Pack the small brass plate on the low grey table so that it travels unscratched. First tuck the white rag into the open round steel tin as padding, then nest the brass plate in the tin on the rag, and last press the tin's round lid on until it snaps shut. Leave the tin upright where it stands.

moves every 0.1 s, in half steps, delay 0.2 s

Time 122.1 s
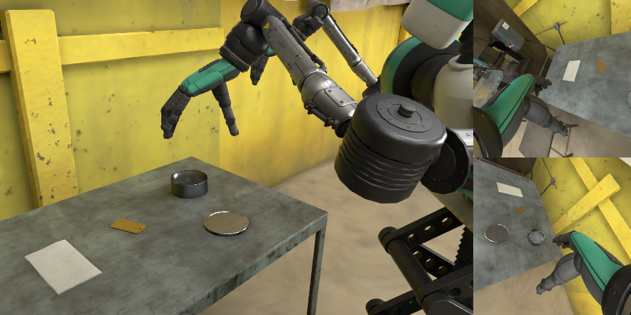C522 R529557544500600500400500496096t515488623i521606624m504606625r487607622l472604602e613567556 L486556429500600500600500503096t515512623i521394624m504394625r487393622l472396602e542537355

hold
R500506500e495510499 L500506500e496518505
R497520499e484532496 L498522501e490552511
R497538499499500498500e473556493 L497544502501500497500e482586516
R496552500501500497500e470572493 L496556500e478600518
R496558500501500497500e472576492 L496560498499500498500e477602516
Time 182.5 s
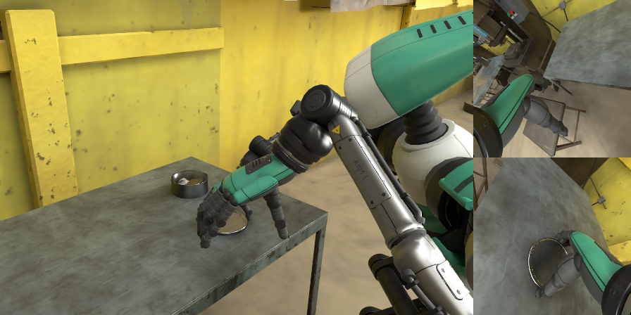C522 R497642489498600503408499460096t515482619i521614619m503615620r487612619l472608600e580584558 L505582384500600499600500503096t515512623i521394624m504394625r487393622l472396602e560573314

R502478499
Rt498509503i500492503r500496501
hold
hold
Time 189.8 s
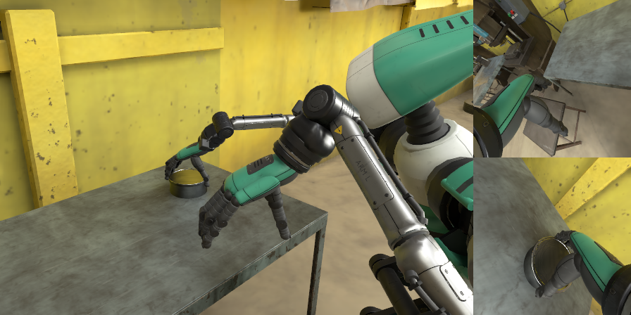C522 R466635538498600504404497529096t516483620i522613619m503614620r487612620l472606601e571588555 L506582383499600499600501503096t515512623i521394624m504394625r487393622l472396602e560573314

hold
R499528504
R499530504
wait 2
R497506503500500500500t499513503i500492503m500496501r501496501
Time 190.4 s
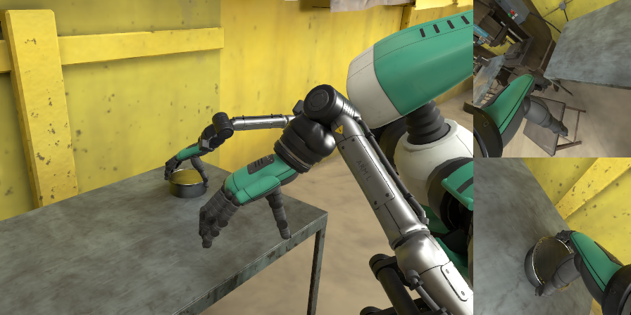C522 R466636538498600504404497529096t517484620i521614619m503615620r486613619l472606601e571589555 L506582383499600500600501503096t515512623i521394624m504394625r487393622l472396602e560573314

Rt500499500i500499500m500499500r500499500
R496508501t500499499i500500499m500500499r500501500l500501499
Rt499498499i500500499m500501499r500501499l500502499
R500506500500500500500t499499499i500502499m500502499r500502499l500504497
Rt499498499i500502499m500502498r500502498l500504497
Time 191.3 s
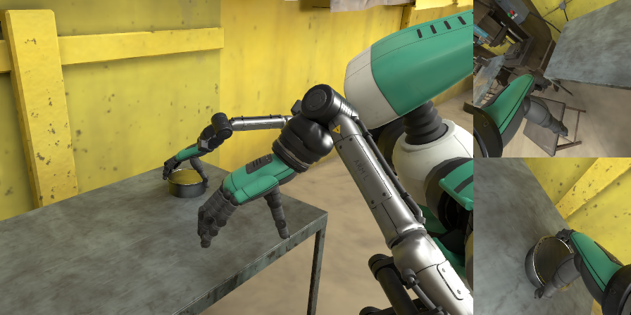C522 R465636538498600504404497529096t517478618i522620615m503620616r486618615l473609599e571589554 L505582384499600499600501503096t515512623i521394624m504394625r487393622l472396602e560573314

R502498499499500498500
R503492501t497500498i500499501
R504476501t500501501
R508454498t502501503
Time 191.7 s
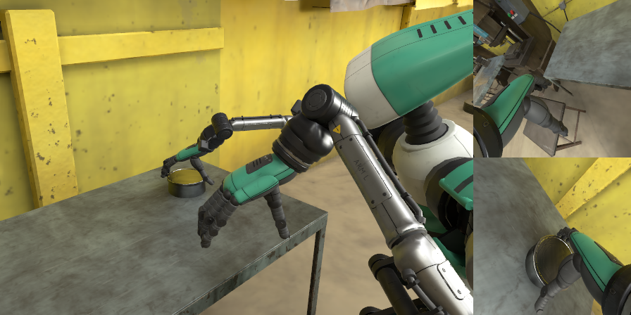C522 R465636538499600504404497529096t514465607i521625611m504625613r487625609l471620589e571589554 L505582384499600499600501503096t515512623i521394624m504394625r487393622l472396602e560573314

R523440493t503501503
R542438487t502501503
R557444482t501502502
R560452479t500501501
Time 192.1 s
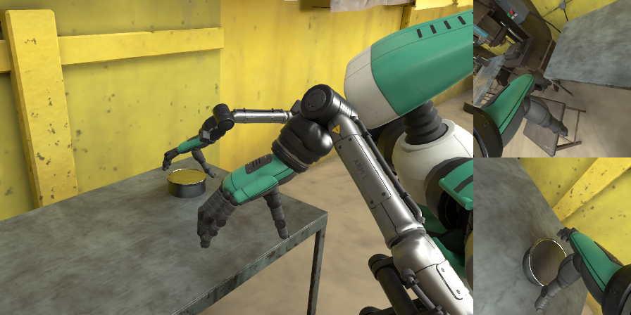C522 R467628538499600504404498529096t514467609i521625611m504625613r487625609l471620590e573586556 L505582384500600499600501503096t515512623i521394624m504394625r487393622l472396602e560573314

R553462481
R540474487
R525486492
R511494496
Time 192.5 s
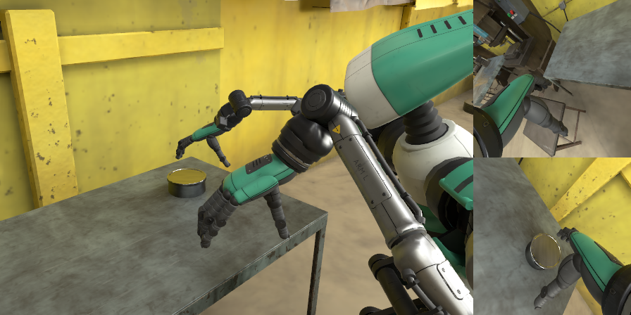C522 R479618534498600504404497529096t515469611i521625611m504625613r487625609l471620590e582578559 L505582384499600499600501503096t515512623i521394624m504394625r487393622l472396602e560573314

hold
hold
hold
hold
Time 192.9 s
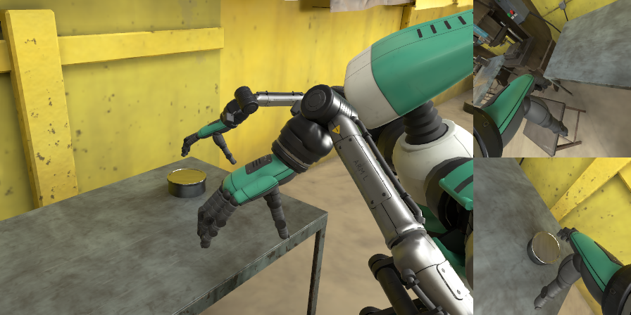C522 R482616533499600504404498529096t515469611i521625611m504625613r487625609l471620590e584575559 L505582384500600499600500503096t515512623i521394624m504394625r487393622l472396602e560573314

hold
hold
hold
hold
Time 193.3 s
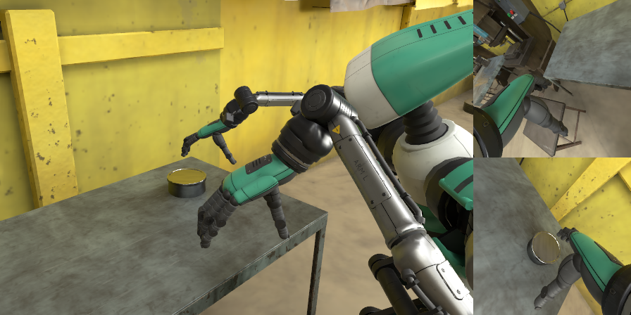C522 R482616533499600504404498529096t515469611i521625611m504625613r487625609l471620590e584575559 L505582384499600499600501503096t515512623i521394624m504394625r487393622l472396602e560573314

hold
hold
hold
hold
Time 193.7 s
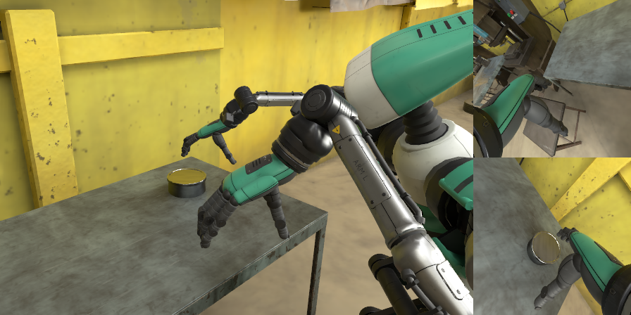C522 R482616533499600504404498529096t515469611i521625611m504625613r487625609l471620590e584575559 L505582384499600499600501503096t515512623i521394624m504394625r487393622l472396602e560573314

done
